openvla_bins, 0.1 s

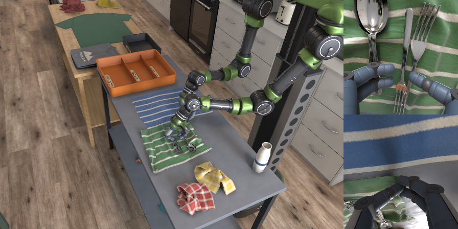R 91 20 1601, 9 92 39, 94 -21 28, 0, tips 0 -3 142, 12 3 144, -12 5 144. L 25 129 1476, -6 75 66, -89 26 -37, 21, tips 0 21 131, 12 -17 130, -12 -17 131. Base. Camera 1083, 5 -75 -65

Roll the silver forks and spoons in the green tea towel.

128 128 128 128 128 128 0 128 128 128 128 128 128 128 128 128 133 127 127 128 128 128 53 128 128 128 128 128 128 128 128 128 128 128 128
